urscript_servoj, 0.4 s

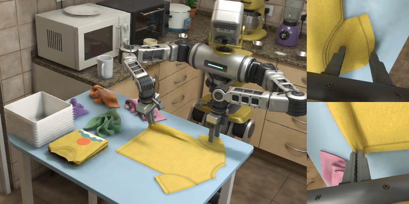R joints 93 29 -94 86 -73 97 -32, 433 -122 50, -30 0 -96, 96 -1 -30, 2. L joints 94 46 -97 128 -90 85 -8, 332 139 25, 0 0 -100, -100 1 0, 46. Torso joints 392. Base. Camera 1672 706 906, -74 -49 -46, -58 81 6
servoj([1.6273, 0.5113, -1.6427, 1.5005, -1.2672, 1.6962, -0.5621]) # right
rq_move(250) # right
servoj([1.6450, 0.7958, -1.6995, 2.2316, -1.5779, 1.4773, -0.1441]) # left
rq_move(149) # left
set_torso([0.392])
set_base([0.000, 0.000, 0.0000])

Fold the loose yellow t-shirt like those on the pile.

servoj([1.6270, 0.5109, -1.6427, 1.4994, -1.2666, 1.6970, -0.5629]) # right
rq_move(255) # right
servoj([1.6408, 0.7951, -1.7026, 2.2308, -1.5834, 1.4746, -0.1444]) # left
